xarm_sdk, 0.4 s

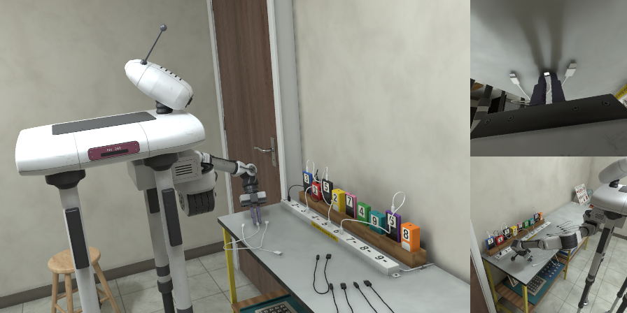R 570 317 18, -9 -49 -87, 98 -21 1, 11. Base. Camera -129 -1471 822, 32 91 -26, 93 -35 -10
arm.set_servo_cartesian([570.3, 316.7, 18.4, 179.2, 29.6, 77.7])
arm.set_gripper_position(88)
base.move(0.0, 0.0, 0.0)

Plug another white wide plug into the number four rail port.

arm.set_servo_cartesian([570.4, 317.0, 19.1, 179.1, 29.7, 77.6])
arm.set_gripper_position(196)
base.move(0.1, 0.0, 0.0)
